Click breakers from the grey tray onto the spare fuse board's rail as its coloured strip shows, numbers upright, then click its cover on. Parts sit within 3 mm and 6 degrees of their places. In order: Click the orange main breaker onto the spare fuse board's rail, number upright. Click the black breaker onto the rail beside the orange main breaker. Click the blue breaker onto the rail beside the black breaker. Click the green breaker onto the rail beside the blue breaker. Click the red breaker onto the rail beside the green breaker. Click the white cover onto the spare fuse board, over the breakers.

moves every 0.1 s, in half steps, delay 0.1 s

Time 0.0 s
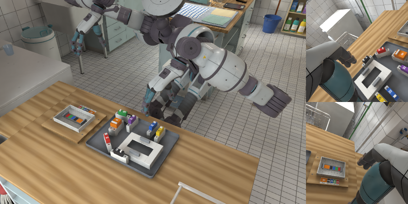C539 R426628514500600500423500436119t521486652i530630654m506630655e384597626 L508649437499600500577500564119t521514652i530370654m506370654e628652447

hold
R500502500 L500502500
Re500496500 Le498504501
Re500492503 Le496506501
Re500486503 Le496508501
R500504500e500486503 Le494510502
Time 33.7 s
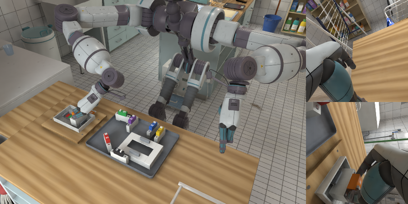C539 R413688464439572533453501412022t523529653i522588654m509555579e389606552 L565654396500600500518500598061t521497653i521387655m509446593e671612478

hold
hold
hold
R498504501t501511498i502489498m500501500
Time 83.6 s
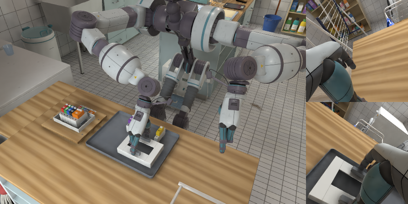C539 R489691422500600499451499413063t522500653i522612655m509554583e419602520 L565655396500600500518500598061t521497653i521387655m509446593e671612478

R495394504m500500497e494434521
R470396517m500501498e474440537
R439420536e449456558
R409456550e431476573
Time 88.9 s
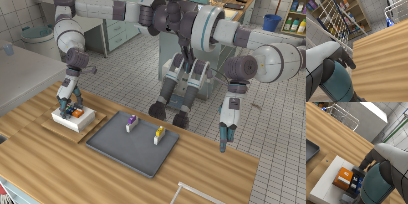C539 R403688469499600498452498412064t520499653i521612655m509556579e374603598 L565655397500600500518500598061t521497653i521387655m509446593e671612478

R498534501
R497536503
R497532503
R497518503
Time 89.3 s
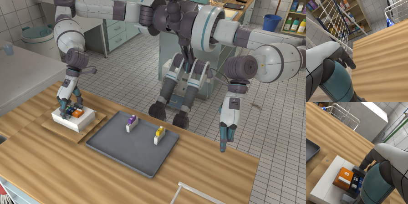C539 R403688469500600499452499412064t520499653i520612655m509556579e374604597 L565655397500600500518500598061t521497653i521387655m509446593e671612478

R497504503
R498498501e499494508
R498492501
hold
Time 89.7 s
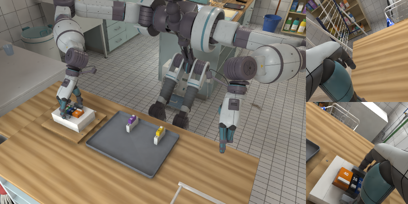C539 R403688469500600499452499412064t521500653i522612655m509556579e374603598 L565655396500600501518499598061t521497653i521387655m509446593e671613478

R500492500
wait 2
R500496500t500509501i500491501
Rt500501500i500501500
R500498503t500499500
R498498501i500501500
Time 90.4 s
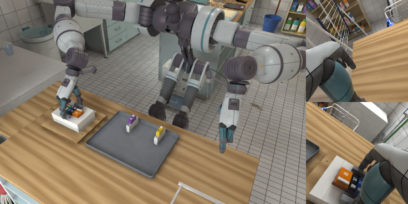C539 R403688469499600499452499412065t521498653i522613655m509556579e374603598 L565655396500600500518500598061t521497653i521387655m509446593e671613478

R500494500t500499500
R500486500t500499500i500501500
R501468502t500496500i500505500m500500501
R500448503t500492499i500511499m500499506e504474507
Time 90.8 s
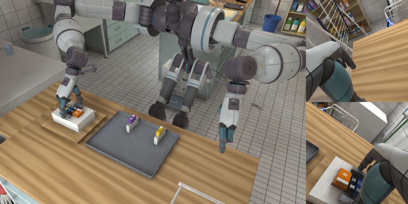C539 R403686469499600499452498412068t521497653i522614655m509556579e374602599 L565655396500600500518500598061t521497653i521387655m509446593e671613478

R499426511t500491499i500511499m500498509e504464520
R495412525t500495500m500498509e504464536
R490418550t500499500m500500507
R484428571m500501505
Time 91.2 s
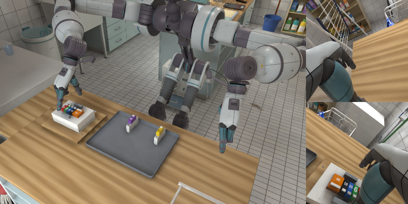C539 R402670473499600498452498412082t521488652i522627654m509553588e374595607 L565655396500600501518499598061t521497653i521387655m509446593e671613478

R481444583
R481456583m500500502
R484468565e505502571
R489478543
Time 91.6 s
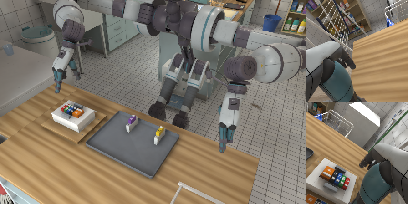C539 R399659488499600498452498412081t521489652i522627654m509554592e374597622 L565655397500600500518500598061t521497653i521387655m509446593e671613478

R495490519
R499498506
R500500500
hold
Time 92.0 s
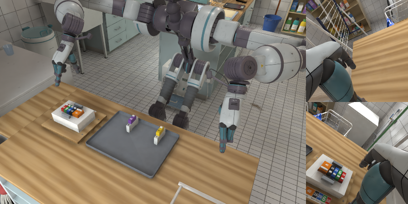C539 R397656494499600498452498412081t521489652i522627654m509554593e375597629 L565655396500600500518500598061t521497653i521387655m509446593e671612478

hold
hold
hold
hold
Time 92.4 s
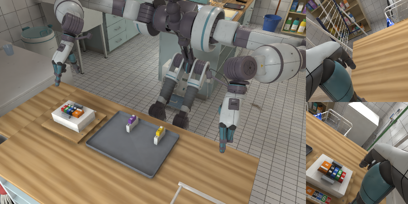C539 R397656494499600499452499412081t521489652i522627654m509554593e375597629 L565655397500600500518500598061t521497653i521387655m509446593e671612478

hold
hold
hold
hold
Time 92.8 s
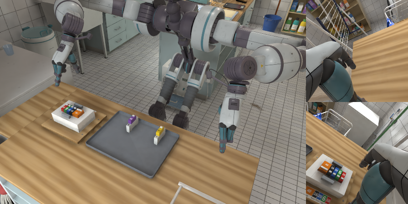C539 R397656494499600499452499412081t521489652i522627654m509554593e375597629 L565655397500600500518500598061t521497653i521387655m509446593e671612478

done
